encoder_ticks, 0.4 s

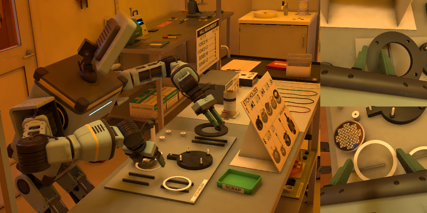R joints 132 59 -98 116 -60 58 -40, 461 -152 74, 0 62 -79, 100 0 0, 99. L joints 132 62 -98 120 -120 58 55, 587 254 85, 69 -16 -71, -23 -97 0, 27. Torso joints 355. Base. Camera 1175 -1488 832, -42 84 -34, 90 43 -5
3548,2714,935,3366,1361,2710,1588,99,3546,2752,931,3410,685,2714,2671,27,355,0,0,2048

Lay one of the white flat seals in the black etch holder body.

3547,2493,942,3180,1365,2688,1629,97,3601,2697,962,3341,771,2751,2627,22,354,0,0,2048
